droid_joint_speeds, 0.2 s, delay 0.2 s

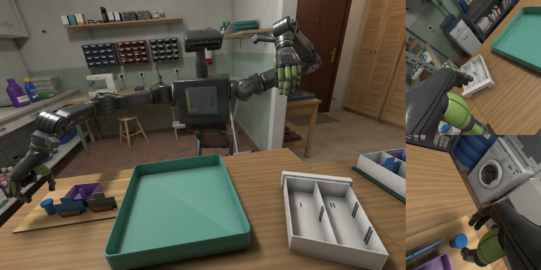R joints 94 41 -89 52 -118 71 -129, 675 -428 97, -1 0 -100, 81 -59 -1, 44, tips 15 17 124, 24 76 125, 6 76 125, -10 40 66, -22 39 59. L joints 30 111 18 123 113 -87 37, 305 333 313, 0 0 -100, -100 0 0, 96, tips 15 12 123, 21 -106 124, 4 -106 125, -13 -107 122, -28 -104 102. Torso joints 316. Base. Camera 1034 189 465, -89 -19 -42, -17 98 -8

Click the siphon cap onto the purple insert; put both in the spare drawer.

[0.00, -0.01, 0.00, -0.02, 0.00, 0.00, -0.01, 0.54, 0.000, 0.000, 0.000, 0.000, 0.000, 0.000, 0.000, 0.000, 0.000, 0.000, 0.000, 0.000, 0.000, 0.000, 0.000, -0.01, 0.01, 0.00, 0.00, 0.00, 0.01, 0.00, 0.00, 0.000, 0.000, 0.000, 0.000, 0.000, 0.000, 0.000, 0.000, 0.000, 0.000, 0.000, 0.000, 0.000, 0.000, 0.000, 0.000, 0.000, 0.002, 0.00]
